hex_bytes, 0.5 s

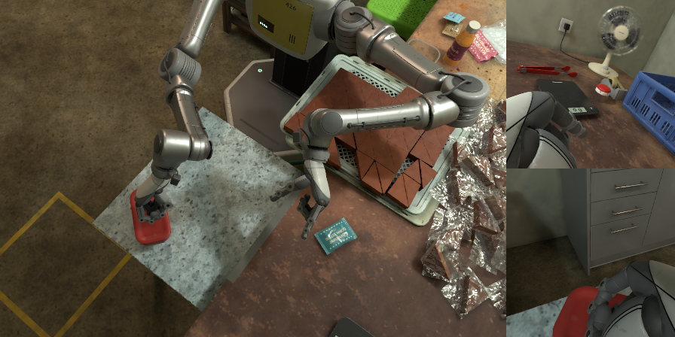R -222 1128 369, 29 85 -44, -95 20 -25, 0, tips 24 64 97, 24 58 110, 6 44 69, -10 42 65. L 113 986 335, -64 58 -51, -63 0 78, 72, tips 9 10 133, 16 -111 135, 7 -47 80, -11 -44 71. Camera 1219, 2 91 42, 100 -2 0

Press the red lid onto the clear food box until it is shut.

6BF74E3786A5AEC6DCFFF8008008007FE7F98798008008007FF7F17F18038077ED8008008004D0800800800800800800800800800800800800
